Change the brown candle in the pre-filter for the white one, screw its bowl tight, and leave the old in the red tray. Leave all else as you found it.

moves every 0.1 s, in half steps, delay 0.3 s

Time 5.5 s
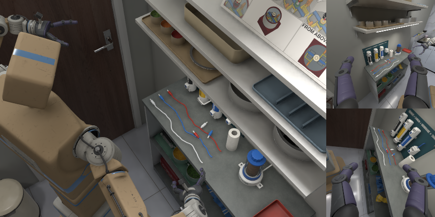C553 R515832408496554584588462529108t500437646i500562647e478758324 L390754546598515490490499401126t500575646i500426647e292777523

R537526527483500476500t500507500i500496500e573458554 L512534506502488502500
R531528535485500476500t500508500i500496500e578456566 L518546509504486502500
R533532553487502472500t500508500i500497500 L520554511504484502500
R538536569489506466500t500499500i500493500 L518556509502482504500
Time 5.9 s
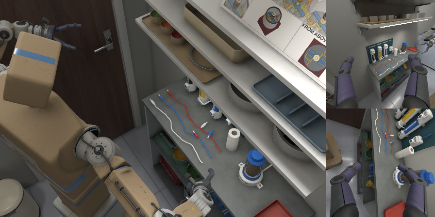C553 R527841412508568573578451538087t500445646i500549647e489755331 L394762548599516497497501400126t500575646i500426647e293782521

R538532583493512460500t500509500i500477497e563522606 L514556506500480506500
R532526587495516460500t500502500i500499500e545544597 L512558504500480506500
R526514583499522462500t500501500i500501500e526554579 L508558500498480506500
R522500581501526462500t500498500i500511501e514562570 L504558498496480506500
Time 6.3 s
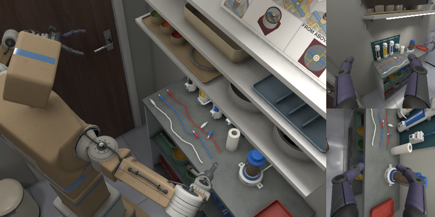C553 R536848424524571566567439542076t500451646i500544647e505750348 L398773551598519509509503400126t500575646i500426647e295789516

R516488570503530466500e506562564 L502560496494480508500
R510480562503534470500 L498560494492478508500
R502472556505538474500 L494560494490476508500
R493466550505542480500 L492560494486476508500
